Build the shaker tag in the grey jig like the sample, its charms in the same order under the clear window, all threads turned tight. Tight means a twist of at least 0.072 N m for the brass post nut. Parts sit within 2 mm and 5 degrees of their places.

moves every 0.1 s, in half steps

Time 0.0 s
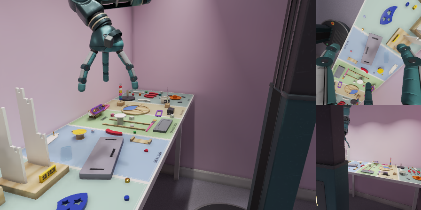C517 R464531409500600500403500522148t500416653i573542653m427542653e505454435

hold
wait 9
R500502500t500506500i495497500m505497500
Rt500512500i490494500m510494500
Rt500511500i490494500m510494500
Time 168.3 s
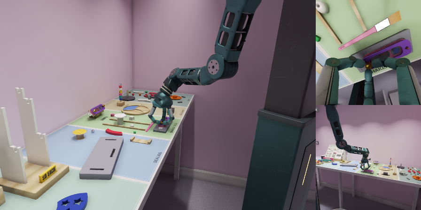C517 R508599494500600501595499530018t500482636i515509637m486508636e558521448

R498500502500386500500
R500500500500386500500m499501500
R500498500500388498500
R500498500500388498500
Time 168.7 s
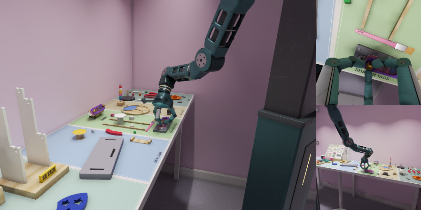C517 R508599494499600501532499595019t500482636i515509636m485509636e549516460

R498500500500388500500
R498500500498388500500
R500500500500388498500
R500498500500388498500
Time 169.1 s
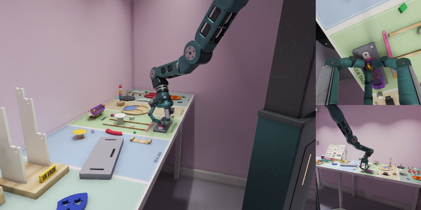C517 R508599495499600501452499588019t500482636i515509636m485509636e539511465

R500500498500388500500
R498500500500390500500
R500500498500390500500
R500500498500388500500
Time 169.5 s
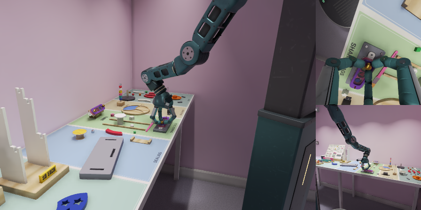C517 R508599495499600500406499534019t500482636i515509636m485509636e537512460

R500500500502388500500
R500500500502388500500
R500500498502388498500
R502500498500388498500
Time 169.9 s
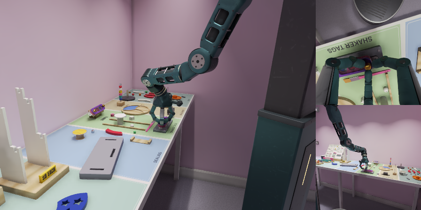C517 R508599494500600499417499444019t500482636i515509636m485509636e544518449

R502500498500388500500
R502500500500390502500
R500500500500388502500
R500500500500388500500
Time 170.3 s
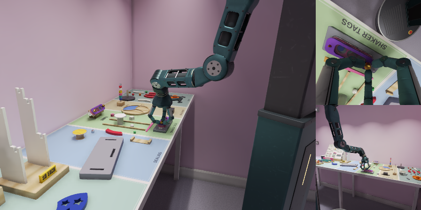C517 R508599494501600498485499401019t500482636i515509636m485509636e556522441

R502502498502396500500
R502502500502410502500
R502500500500420502500
R500498502500448502500
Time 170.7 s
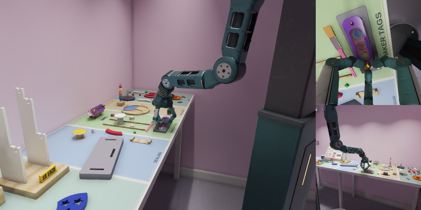C517 R508599494501600499552499414019t500482636i515509636m485509636e564523436

R500500502502478500500
hold
hold
R500500500t500501500i499499500m501499500
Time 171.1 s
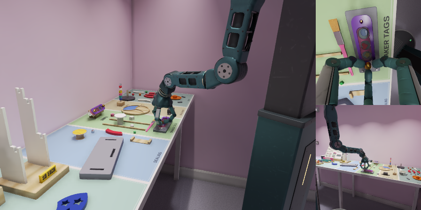C517 R508599494501600500560500420019t500482636i515509636m485509636e564523436

R500500502498504500500t500505500i496498500m504498500
R500500502500508500500
R500502502500512500500t500504500i496498500m504498500
R500502500500526500500t500498500i501500500m504498500
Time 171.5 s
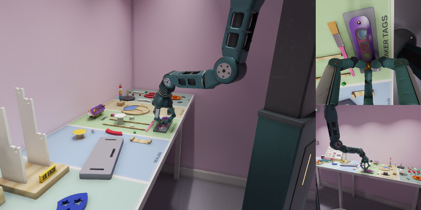C517 R508599495501600500554499416012t500486636i513507637m488507636e564523436

R500502498500542500500t500501499i498499499m501499499
R500502498500566500500t500503498i496497497m504498497
R500502500500586500500t500503499i497498498m501499499
R500502502500600500500i497498498m501499499
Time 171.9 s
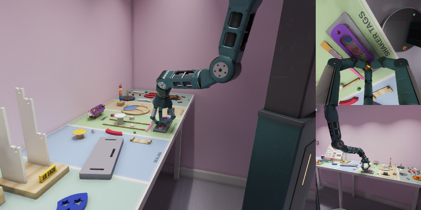C517 R508599495501600499504499400011t500485636i512507636m489507636e560523438

R500500502500608500500t500503498i497498498
R500500500500612500500i497498498m503498498
R500500500500612500500i497498498m503498498
R500500500498612500500i497498498
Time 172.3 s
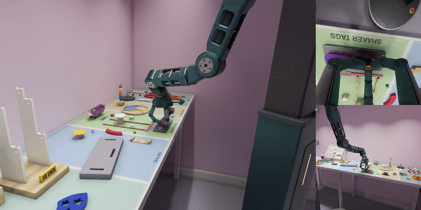C517 R508599495499600500430499429011t500485636i512507636m489507636e549520445

R500500500498614500500
R500500500498614498500i497498498
R500500500500612498500
R500500500500610500500
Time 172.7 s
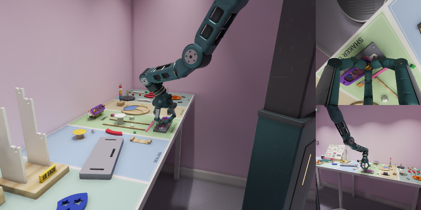C517 R508599495499600500400499505011t500485636i512507636m489507636e538514456

R500500500500612500500
R500500498498612500500
R500498498498612500500
R500500500500612500500
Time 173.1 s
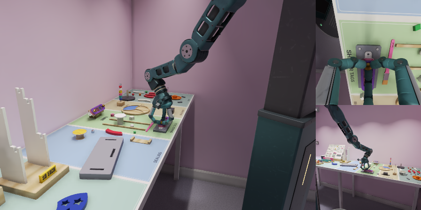C517 R508599495499600500436500577011t500486636i512507636m488507636e536510465

R500500500500612500500
R500500498500612502500
R500500498500612502500
R500500498500612500500
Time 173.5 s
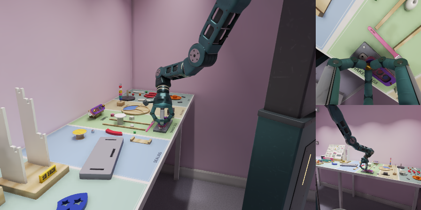C517 R508599495500600501513499599011t500486636i512507636m488507636e545514464

R500500500500612500500
R500500500500610502500
R500500498502610502500
R500500498502612500500
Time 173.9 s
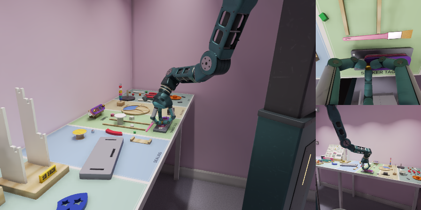C517 R508599495501600501582499558011t500486636i512507636m488507636e555519453

R500500498500612500500i498497498m503497498
R500500500500612500500i497497498m503497498
R500500500502612500500i497497498m502497498
R500500500502602500500i497497498m502497498
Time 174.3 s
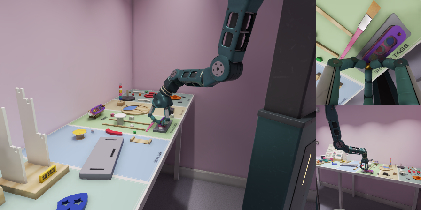C517 R508599495501600499598499479011t500486636i512507636m489507636e562523441

R500500498502588500500t500503499i498497498m502497498
R500500500502576500500i498497498m502497498
R498500500502550500500i498497498m502497498
R498500500502522500500i498497498m502497498
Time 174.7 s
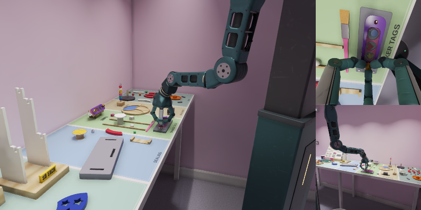C517 R508599495501600500578500438011t500486636i512507636m489507636e564523437

Rt500502499i499498499m501498499
Ri499498499m501498499
Ri499498499m501498499
R500498498t500501500i499499500m500499500
R500498498498498500500t500499500i500500499
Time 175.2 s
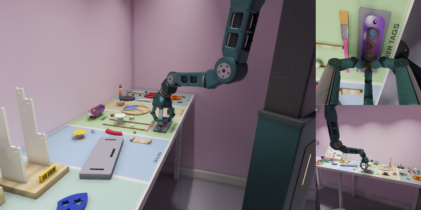C517 R508599495501600501578500437012t500485636i513507636m488507636e564523436

R500498498498494500500i501500500m499500500
R500498500500490500500t500498499i501501499m498501499
R500498500500476500500i502501500
R500498500500462500500t500498500m498501500
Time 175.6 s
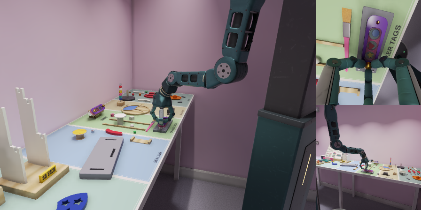C517 R508599494501600500584499445016t500483636i514508636m487508635e564523437

R500500500500440500500t500499500
R500500500500420500500m499501501
R500500502500406500500
R500500502500396500500
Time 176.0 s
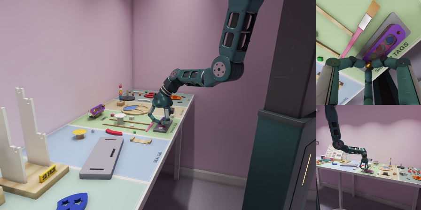C517 R508599494501600500600499497018t500483636i515509636m486508636e562523441

R500500504500390500500
R500500502500388500500
R498500502500386500500
R498500500498386500500
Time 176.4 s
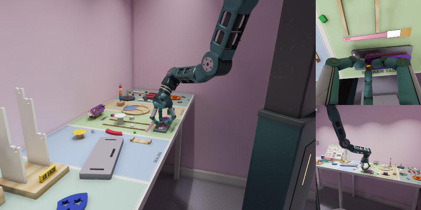C517 R508599495500600502571499571018t500483636i515509636m485508636e554519454

R500498500498388500500
R500498500500388498500
R500500500500388498500
R500500500500388500500
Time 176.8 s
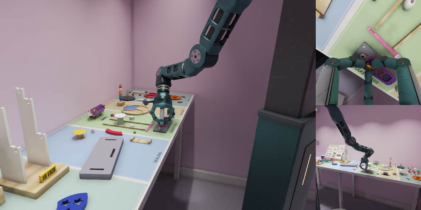C517 R508599495499600501495499600018t500483636i515509636m485508636e544513464

R500500500500388500500
R498500500500388498500
R498498500500388498500
R498498498500388500500
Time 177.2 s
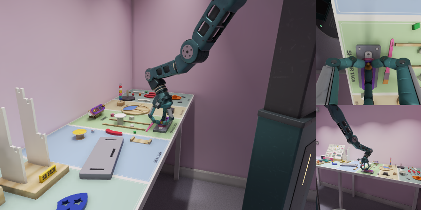C517 R508599495499600500423499564018t500483636i515509636m485508636e536510464

R500500498500390500500
R500500498500390500500
R500500500500388500500
R502500500502388500500
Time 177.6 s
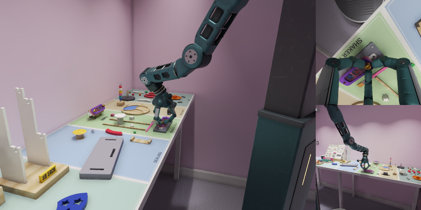C517 R508599495499600499401499487018t500483636i515509636m485508636e539515455

R502500500502388500500
R500500498502388500500
R500500498502388500500
R502500498500388500500
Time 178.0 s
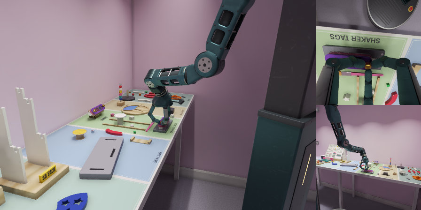C517 R508598495500600499443499418018t500482636i515509636m485508636e550520445

R502502498500388500500
R502502500500390500500
R502500500500396500500
R500500500500406502500
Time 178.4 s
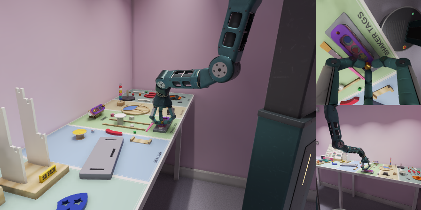C517 R508599494502600499520498402018t500482636i515509636m485508636e560523438

R500500500500416502500
R502500502502440502500
hold
R500500500500494500500
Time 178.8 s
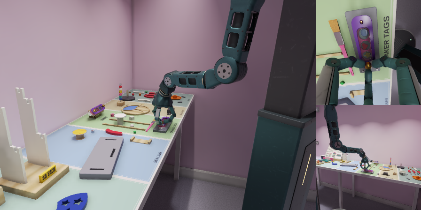C517 R508598495501600500559500420018t500482636i515509636m485508636e564523436

hold
hold
R502502500t500505500i496498500m504498500
hold
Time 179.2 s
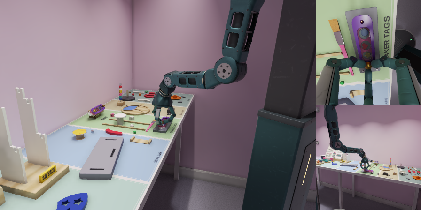C517 R508599495501600500560499420014t500485636i514508636m487508636e564523436

R500502500500504500500i496498500m504498500
R500502500500510500500t500499500i499500500m501500500
R500502500500522500500t500501499i497498498m503499498
R500502500500536500500t500503498i495497496m504498497
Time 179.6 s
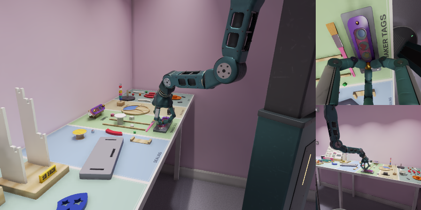C517 R508599495500600500550499413012t500485636i512507637m488507636e563523436

R500502500500556498500
R500502500500578498500i496498497
R498500500500596500500i497498498
R498500500500606500500
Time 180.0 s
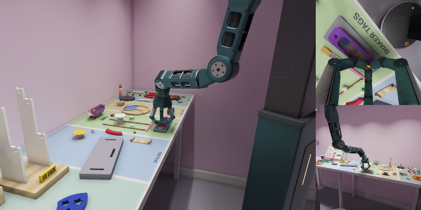C517 R508599495500600499492499400011t500486636i512507636m489507636e559523439

R500500500500610500500
R500500500500612500500
R498502500500612500500
R500502500500612498500
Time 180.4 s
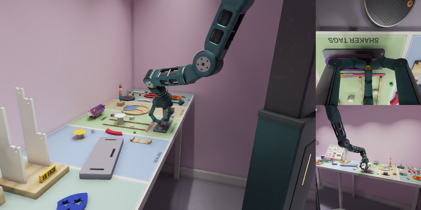C517 R508599495499600500421499438011t500486636i512507636m489507636e547519447

R500500500498614498500
R500500500498612500500
R500500500500612500500
R500500500500612500500
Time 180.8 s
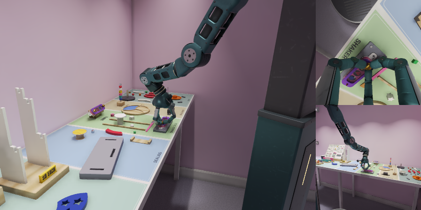C517 R508599495499600500401499517011t500486636i512507636m489507636e537513458

R500500500498612500500
R500500500498612500500
R500500500500612500500
R500500500500612500500
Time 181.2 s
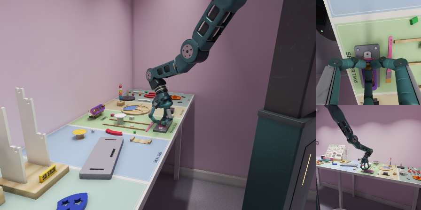C517 R508599495499600501446499584011t500486636i512507636m488507636e537510466

R500500498500612500500
R500500500500610500500
R500500500500612502500
R500500500500612502500
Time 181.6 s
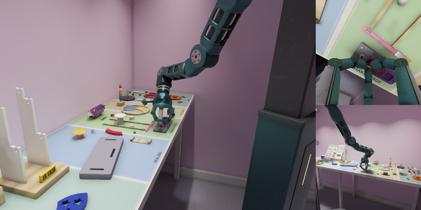C517 R508599495500600501525499597011t500486636i512507636m488507636e546514463

R500500498500612502500
R500500498500612500500
R500500498500612500500
R500500498500612500500
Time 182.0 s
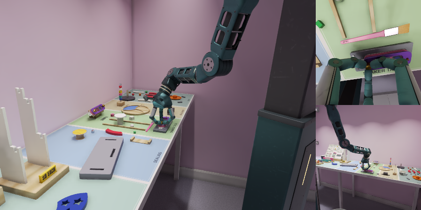C517 R508599495501600500589499546011t500486636i512507636m488507636e556520451

R500500498500610500500
R500502500502610500500t500503498i497497498m503497498
R500502500502606500500i497497498m503497498
R500500498502594500500i497497498m503497498
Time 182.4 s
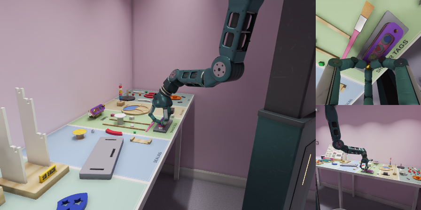C517 R508599495501600500595499470011t500486636i512507636m489507636e562523440

R500500498502582500500i497497498m502497498
R498500500500564500500i497497498m502497498
R498500500500534502500i497497498m502497498
Ri497497498m502497498
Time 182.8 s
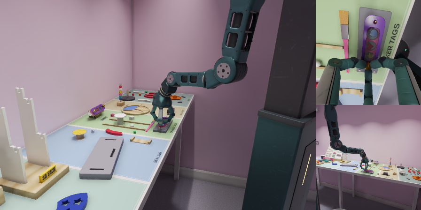C517 R508599495501600500578499437011t500486636i512507636m488507636e564523437

Ri497497498m503497498
Ri497497498m503497498
Ri497497498m502497498
R500500500t500502498i498498498m502498498
Rt500501499i499499499m501499499
R500498498500498500500t500499500i501500500m499500500
R500496498500494500500t500499500
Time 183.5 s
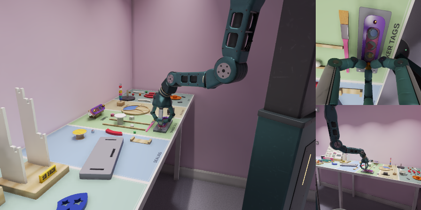C517 R508599495500600500578500438012t500485636i513507636m488507636e564523436

R500498500500488500500t500498500i502501500m498501500
R500498500500474500500t500498500m498501500
R500500500500460500500
R500500500500438498500
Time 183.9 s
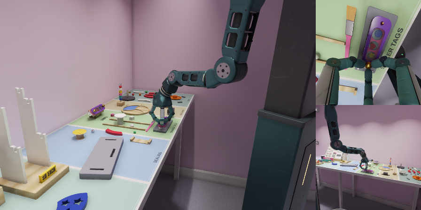C517 R508599494501600500588500453017t500483636i515508636m486508636e564523437

R500500500500418500500m499501500
R500500502500404500500i501500500
R500500502500394500500
R498498504500388500500
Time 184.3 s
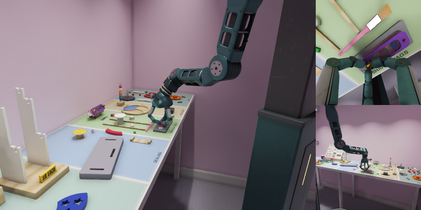C517 R508599494501600501598499519018t500483636i515509636m485509636e560522444

R498500502500386500500
R500500502500386500500
R500500500498386500500
R500500500498386498500
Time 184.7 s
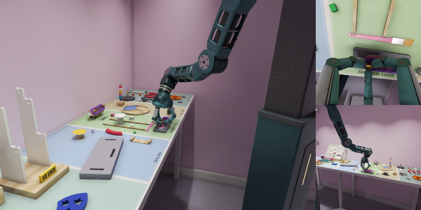C517 R508599495499600501551499586018t500483636i515509636m485509636e552518457

R500500500500388498500
R500498500500388500500
R500498500500386500500
R498500500500386498500
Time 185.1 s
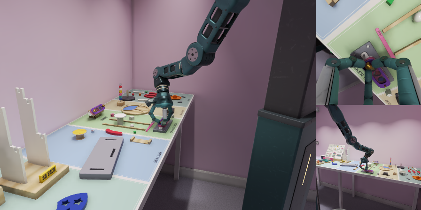C517 R508599495499600501471499596018t500483636i515509636m485509636e541512465

R498500500500388498500
R500500498500388500500
R500500498500388500500
R500500500500388498500
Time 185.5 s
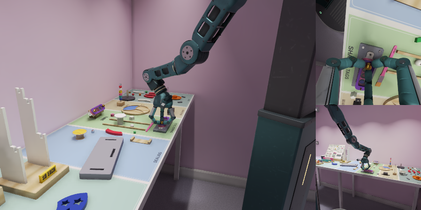C517 R508599495499600500410499543018t500483636i515509636m485509636e536511462

R500498500500386498500
R500500498500386500500
R500500498500388500500
R502500500502412500500
